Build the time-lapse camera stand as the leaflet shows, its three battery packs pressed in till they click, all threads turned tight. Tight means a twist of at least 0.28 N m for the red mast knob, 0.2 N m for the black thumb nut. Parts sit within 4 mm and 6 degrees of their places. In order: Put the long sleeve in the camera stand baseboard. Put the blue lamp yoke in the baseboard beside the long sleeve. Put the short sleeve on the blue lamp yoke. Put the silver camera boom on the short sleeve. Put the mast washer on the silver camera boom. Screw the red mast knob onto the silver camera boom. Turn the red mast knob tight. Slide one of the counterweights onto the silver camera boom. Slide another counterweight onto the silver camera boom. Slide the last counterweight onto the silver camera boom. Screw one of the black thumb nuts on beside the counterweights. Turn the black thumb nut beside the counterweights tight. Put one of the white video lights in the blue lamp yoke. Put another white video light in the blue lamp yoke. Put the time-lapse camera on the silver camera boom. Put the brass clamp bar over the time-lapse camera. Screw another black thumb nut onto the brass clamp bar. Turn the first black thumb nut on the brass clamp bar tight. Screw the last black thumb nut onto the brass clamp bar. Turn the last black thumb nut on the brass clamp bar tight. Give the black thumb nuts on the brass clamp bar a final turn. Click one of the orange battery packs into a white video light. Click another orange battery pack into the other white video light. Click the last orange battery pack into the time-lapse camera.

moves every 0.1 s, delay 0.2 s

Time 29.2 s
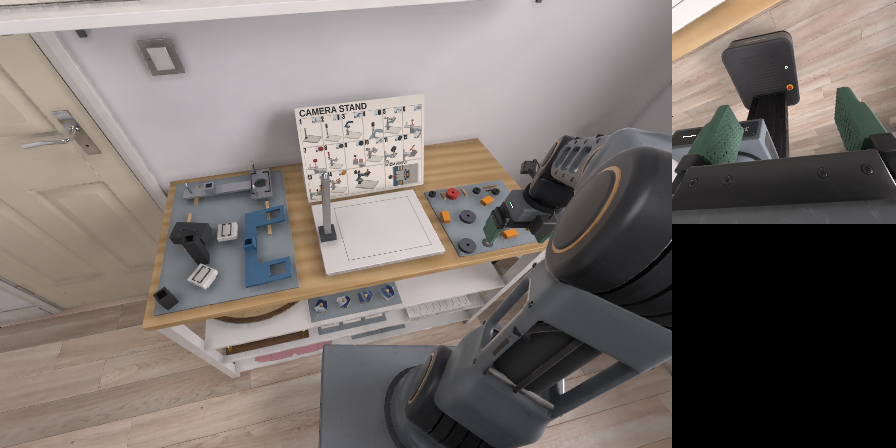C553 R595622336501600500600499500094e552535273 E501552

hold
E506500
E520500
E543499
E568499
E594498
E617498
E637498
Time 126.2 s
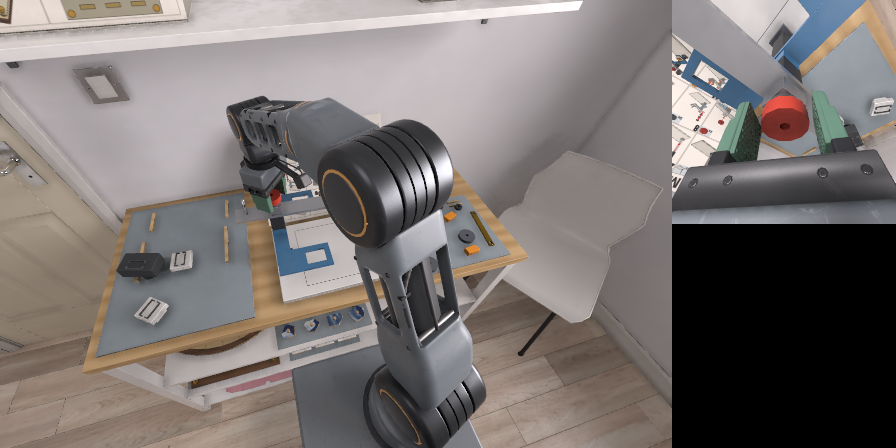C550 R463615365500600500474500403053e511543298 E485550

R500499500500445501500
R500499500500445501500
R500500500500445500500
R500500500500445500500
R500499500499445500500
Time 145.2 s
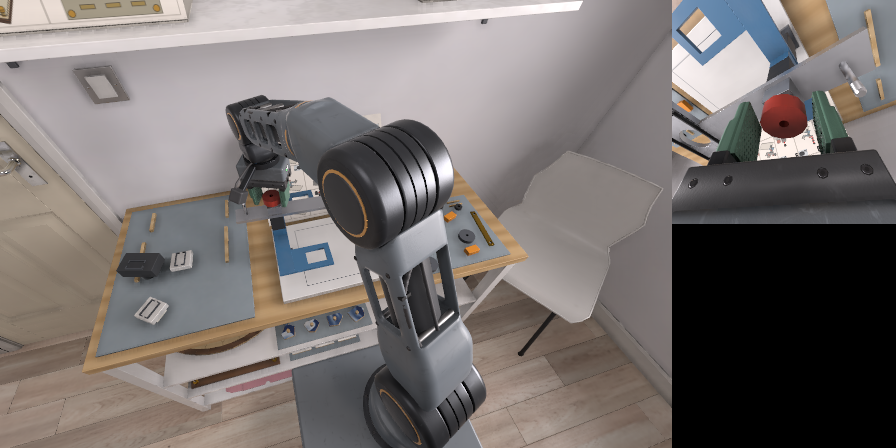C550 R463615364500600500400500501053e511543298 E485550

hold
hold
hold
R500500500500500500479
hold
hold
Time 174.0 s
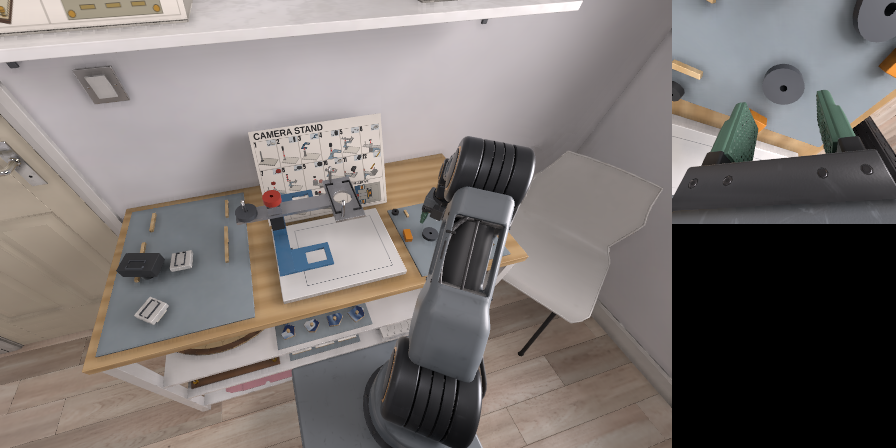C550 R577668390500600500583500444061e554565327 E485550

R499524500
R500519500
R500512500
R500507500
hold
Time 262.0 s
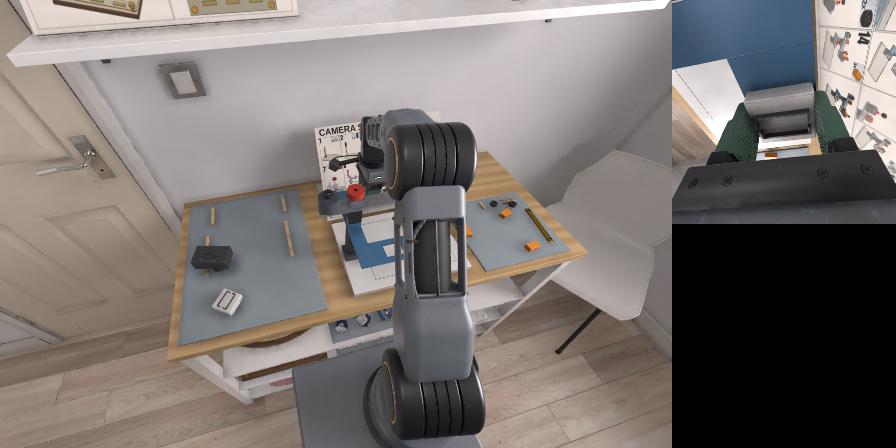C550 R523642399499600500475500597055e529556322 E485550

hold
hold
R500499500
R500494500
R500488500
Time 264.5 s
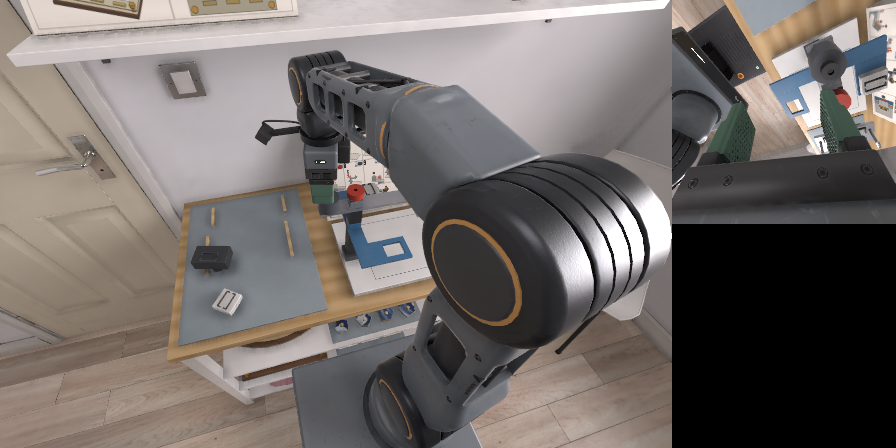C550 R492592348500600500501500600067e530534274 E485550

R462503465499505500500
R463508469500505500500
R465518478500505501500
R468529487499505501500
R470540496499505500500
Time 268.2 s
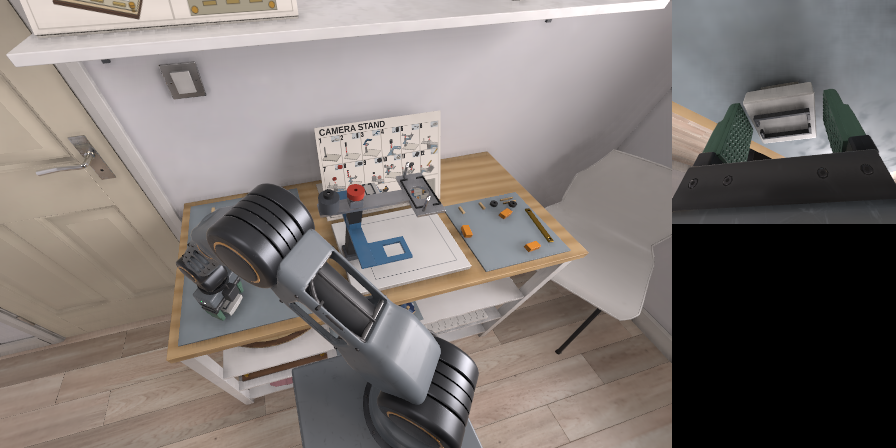C550 R428677330500600500535500594072e478566300 E485550

R500500500500500500460
R500500500500500500460
R500500501500500500490
R501500500500500500490
R501500500500500500490
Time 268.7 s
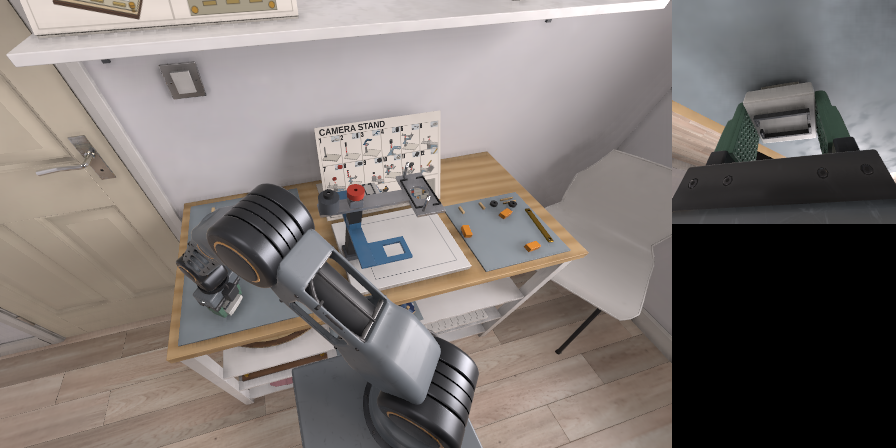C550 R428677330500600499535501594055e478566300 E485550

hold
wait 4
R500494500
R502488500500499500500
R511481500500498500500
R522476501500497500500
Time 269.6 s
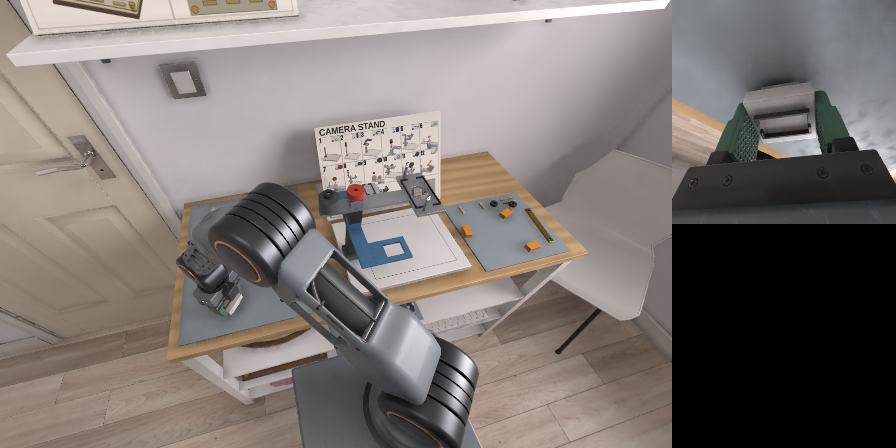C550 R428676330500600500535500594055e479565300 E485550

R533473502500495500500
R542473501500493500500
R547474501500493500500
R549475501500493499500
R549475501500492499500
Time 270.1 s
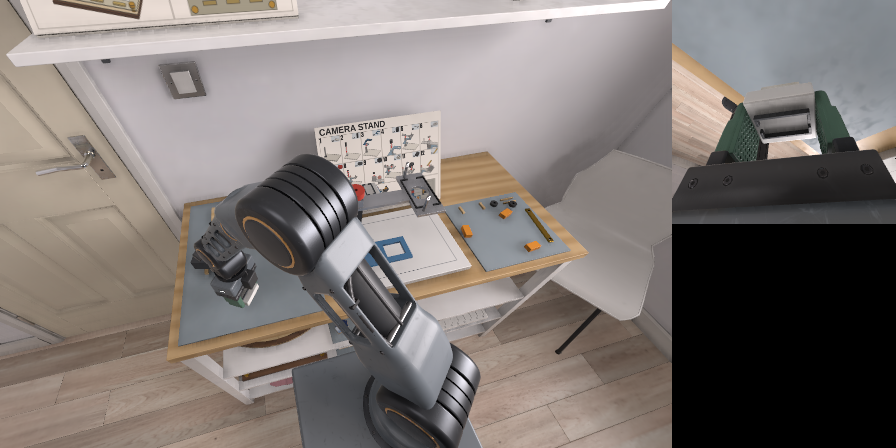C550 R444662330499600500526500596055e491553297 E485550

R549475502500492499500
R549475502500492499500
R548475501499492499500
R548475501499492500500
R548475502500493500500
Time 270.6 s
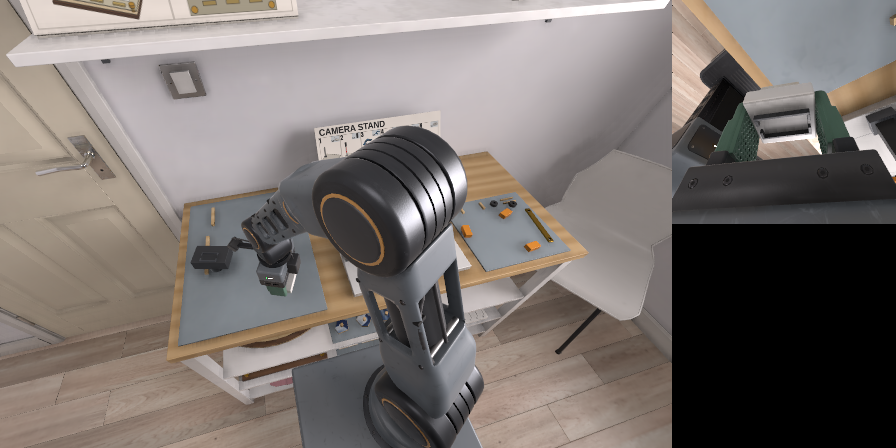C550 R471649331500600500512500599055e511540289 E485550

R549475502500493499500
R549476502500492499500
R549478503500492499500
R549481506500492499500
R550487511500492499500
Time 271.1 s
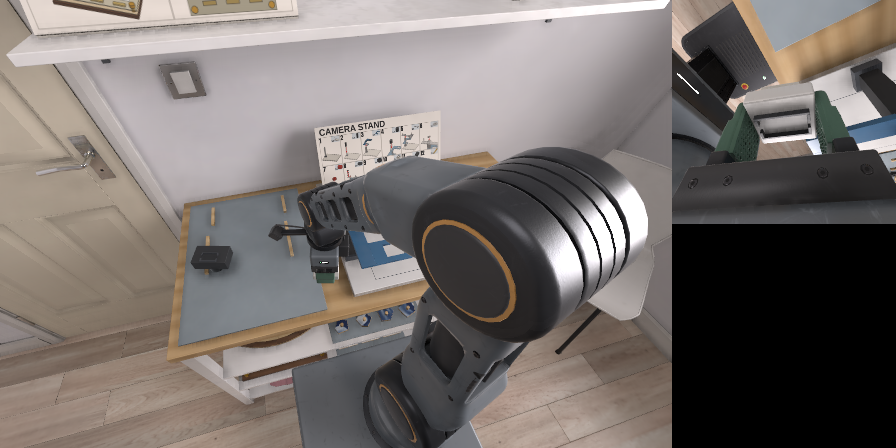C550 R497636333499600500498500600055e529534275 E485550

R550493515500492500500
R549498520500492500500
R547500525501493499500
R541503528501493499500
R533505526500494499500
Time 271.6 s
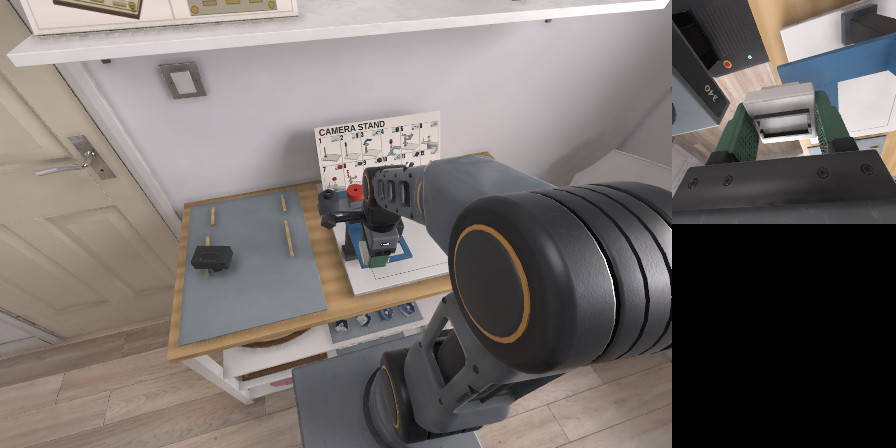C550 R524631340499600500483500599055e533534269 E485550

R522507519500496499500
R512507511
hold
R501501502
hold
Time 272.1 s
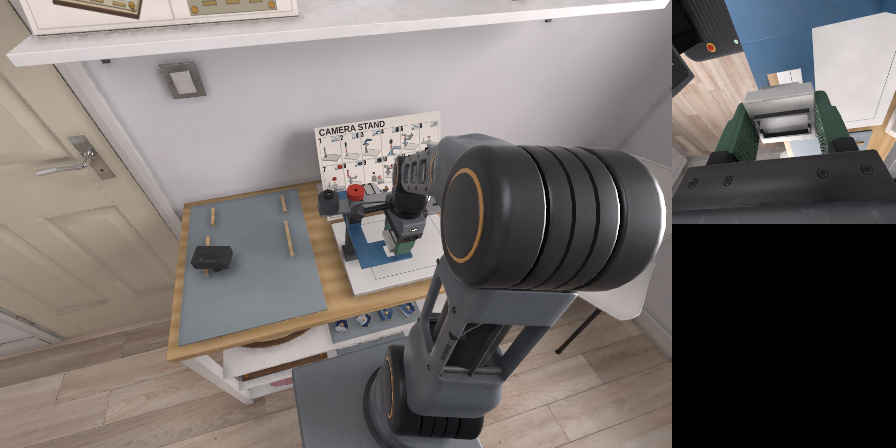C550 R537634350500600500476500597055e533535280 E485550

hold
R500503501500499500500
R499506501
R499510501
R499512501
R499511500501499500500
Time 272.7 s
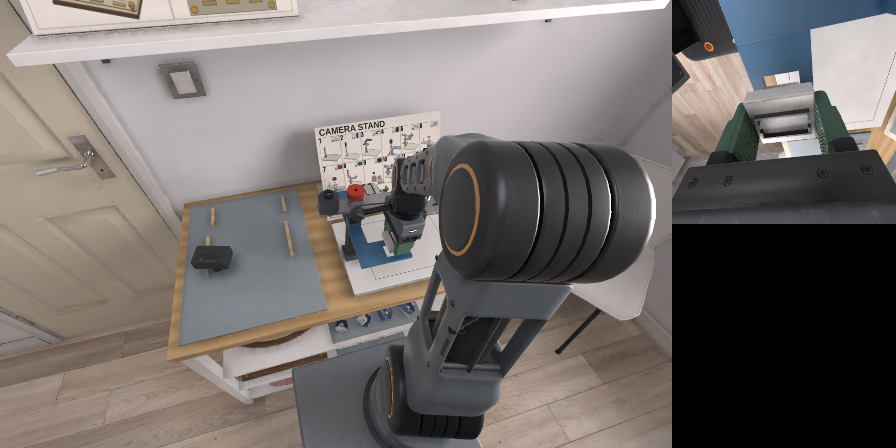C550 R536636350501600500475500597055e533535282 E485550

R500508500
R500505500500500500500
R500503501
R500502500
hold
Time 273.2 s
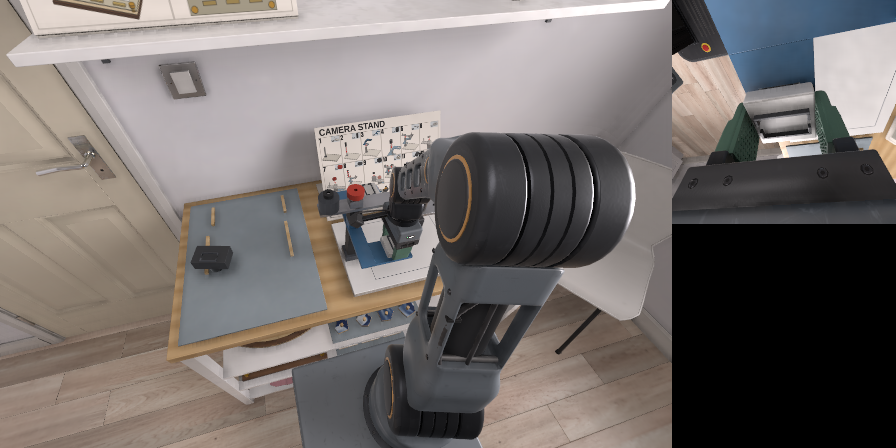C550 R536641350501600500474500597055e534536285 E485550

R500500500
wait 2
R500500500
R500501500
R500503500
R500503500
R500502500
R500501500
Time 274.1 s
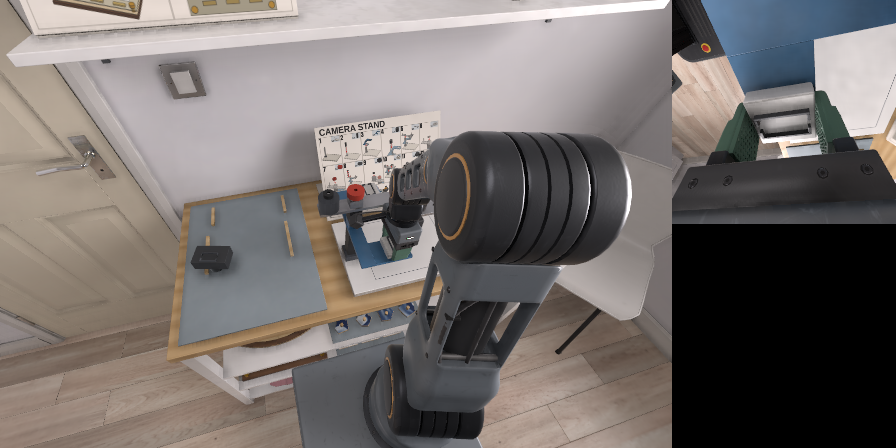C550 R536642350501600501474500597055e534536286 E485550

R500501500
hold
hold
R500501500500500500519
hold
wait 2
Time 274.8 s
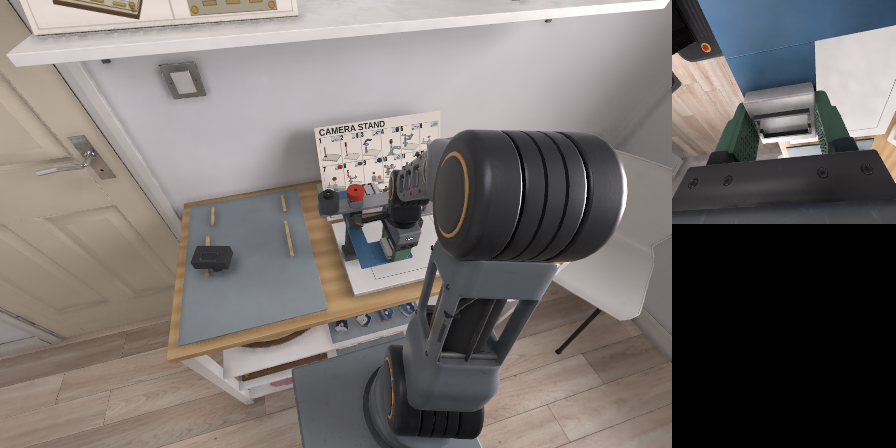C550 R536642350501600500475500597055e534536287 E485550

hold
hold
R500496501
R500491500
R497484499500502500500
R492477497500506500500
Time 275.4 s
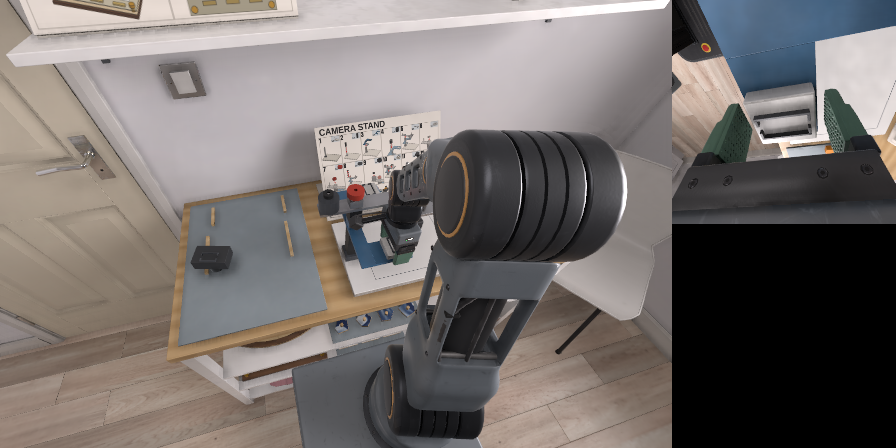C550 R536642350501600500474500597074e534536286 E485550

R481476493500514500500
R468480487500525500500
R458485483499533500500
R452488482499537500500
R449489481500539500500
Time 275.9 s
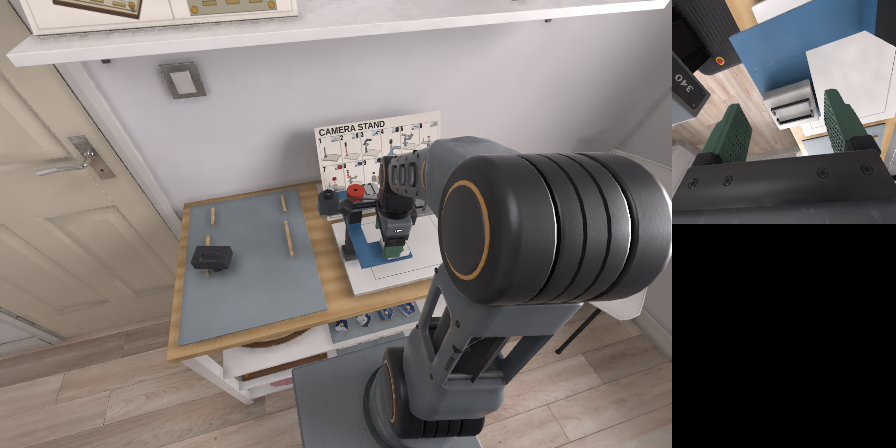C550 R528631347501600501496499600074e532534276 E485550

R448489480500540500500
R448490482499540500500
R448493485499539501500
R449499492500539501500
R449507501500540500500
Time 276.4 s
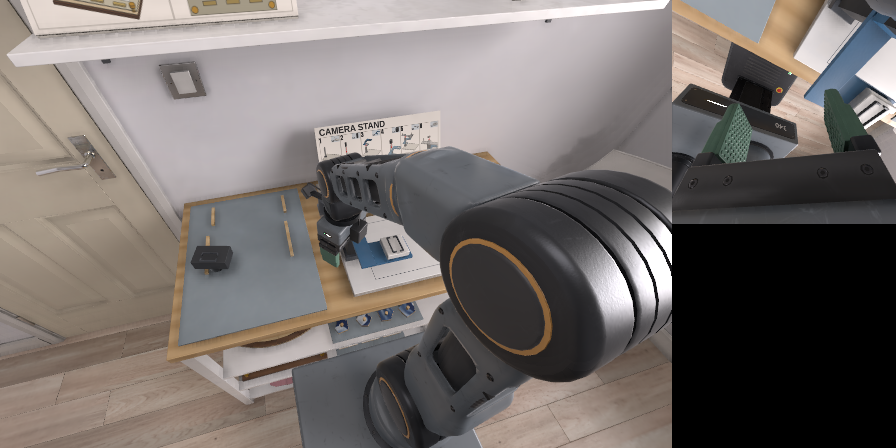C550 R501625337501600500563499577074e532534270 E485550

R449514510500540500500
R449519515500540501500
R450521517500540501500
R450522519500540501500
R449522519500540500500
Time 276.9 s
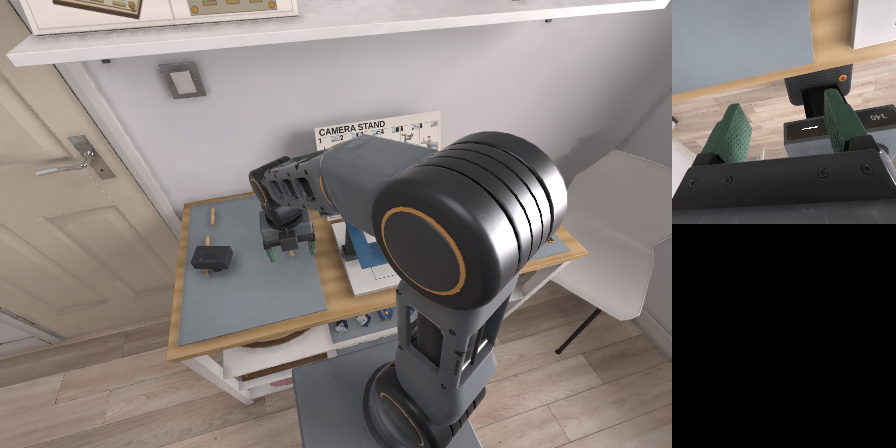C550 R473629338501600500599499514074e521536283 E485550

R449522519501540500500
R450522519501540500500
R450522518501540501500
R449522518501540501500
R449522519501540500500
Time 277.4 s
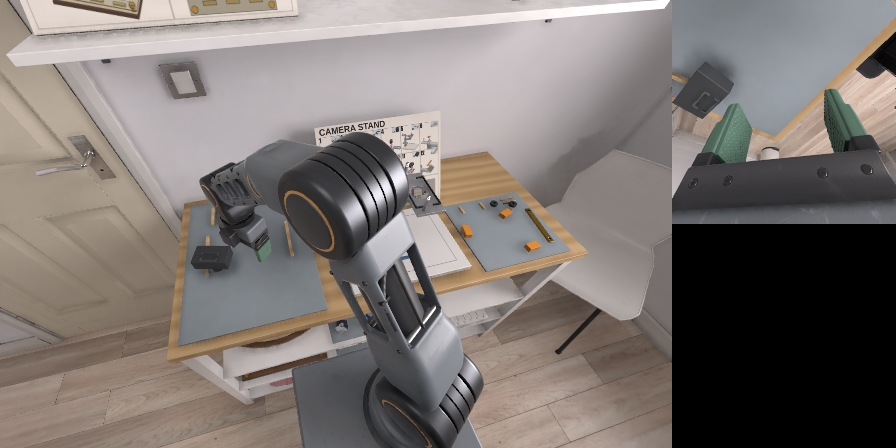C550 R446640348501600500582499443074e500548298 E485550

R451522519500539500500
R453521518500537501500
R461518514501531501500
R472514510501523500500
R484508506501513500500
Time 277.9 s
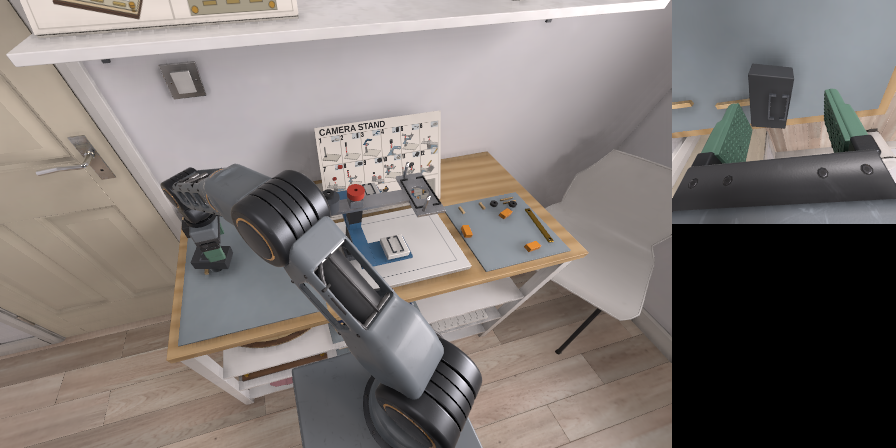C550 R420651357500600499523499403074e481569309 E485550

R493504503500505501500
R499501501500501501500
hold
hold
hold
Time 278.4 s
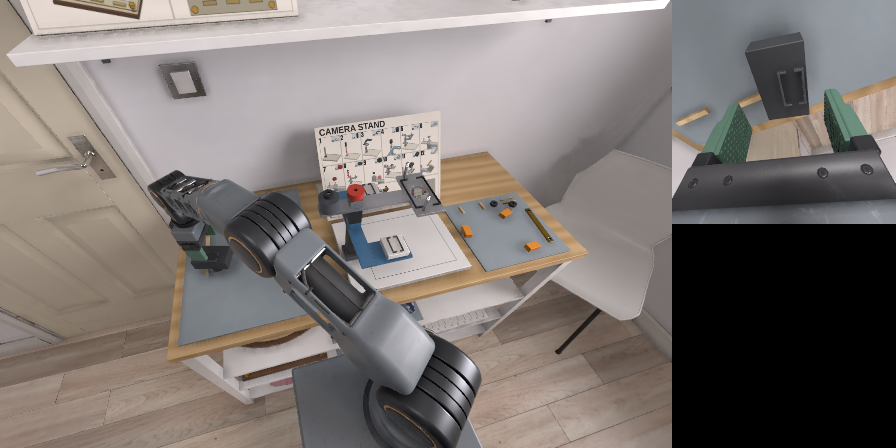C550 R412655360500600500501500400074e476580311 E485550

R500506500
R500512501
R500521501500501500500
R500526501
R500526500
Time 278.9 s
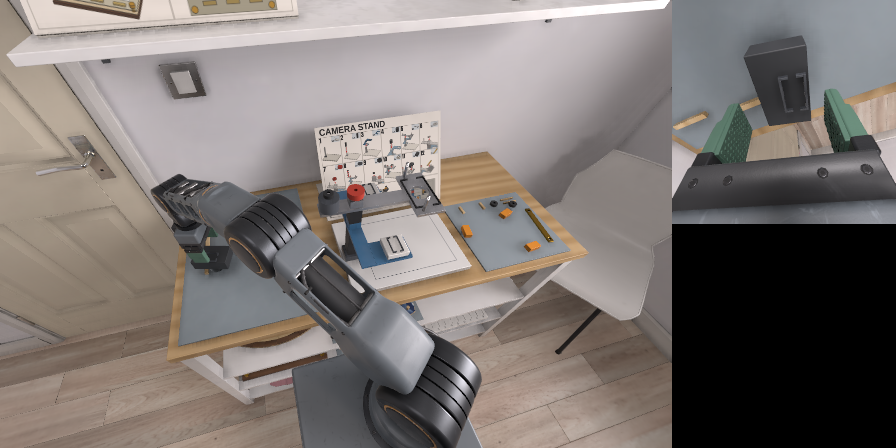C550 R412658360500600500501500400074e476581312 E485550

R500520500
R500513500
R500507500
hold
hold
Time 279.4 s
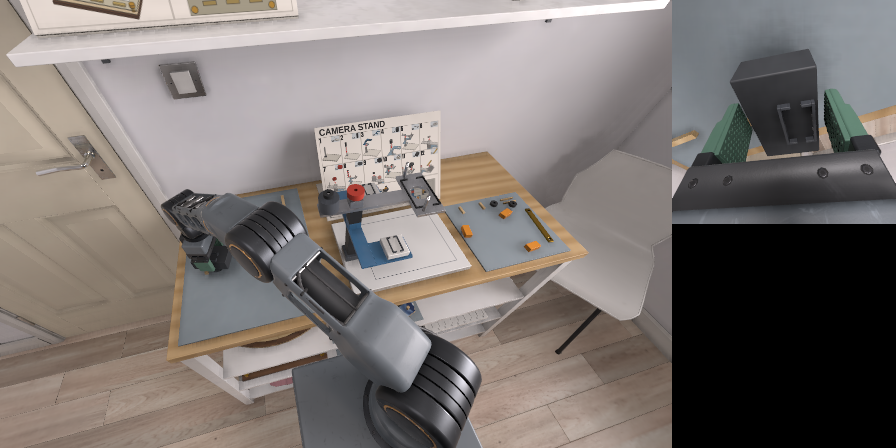C550 R412669361500600500500500400074e474586313 E485550

hold
R500500500500500500460
R500500500500500500460
R500500500500500500460
hold
R500500500500500500460
R500500500500500500460
R500500500500500500490
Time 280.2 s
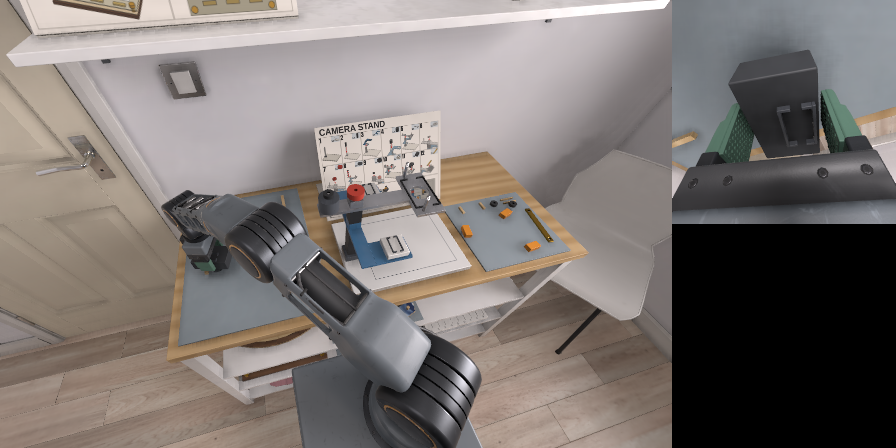C550 R411670361500600500500500400064e474587313 E485550

R500500500500500500490
R500500500500500500490
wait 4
R501494500
R502487501
R506475501500497500500
R511464501500493500500
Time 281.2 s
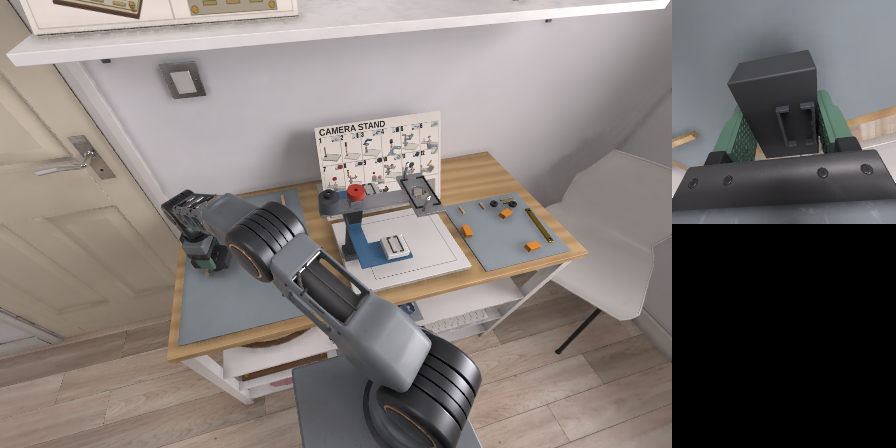C550 R412668360500600500500500400058e474586313 E485550

R518456502500490500500
R524453503500488500500
R527452504500486500500
R527452504500485499500
R527452504499485499500
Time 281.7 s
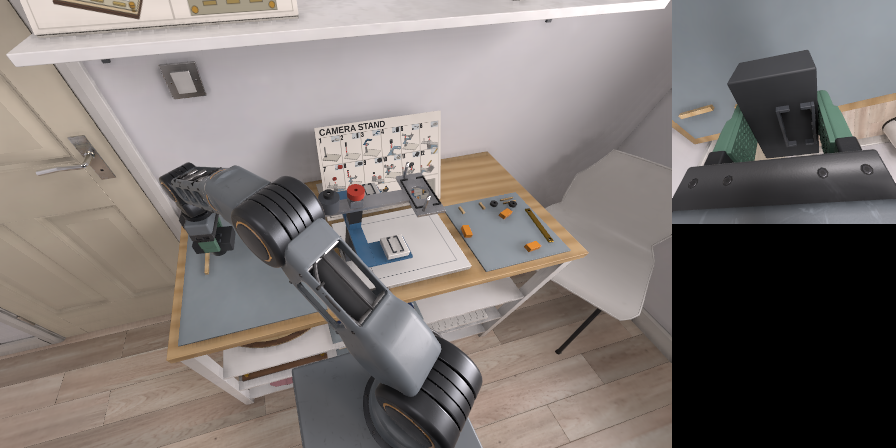C550 R420648362499600500517501401058e481572311 E485550

R527452503499486500500
R528452503500486500500
R528452503500485500500
R527452504500485500500
R527451504500485500500
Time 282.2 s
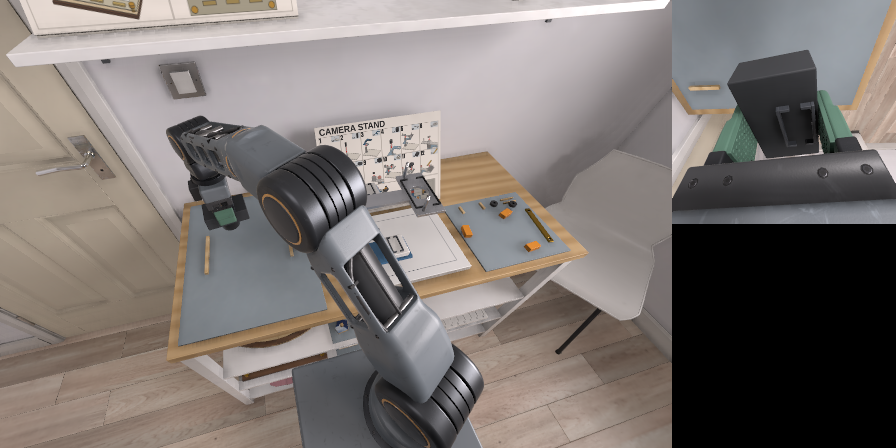C550 R435622364500600500543500410058e494556306 E485550

R527451504500486499500
R527453504499486499500
R530459504499485500500
R536466505500485500500
R543478505500486500500
